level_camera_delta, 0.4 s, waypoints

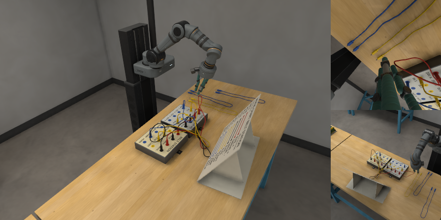R 177 726 1279, -24 95 22, 78 32 -53, 24. Base. Camera 832, -3 56 83, 100 5 0

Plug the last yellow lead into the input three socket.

R502552502498500506500 B500500500
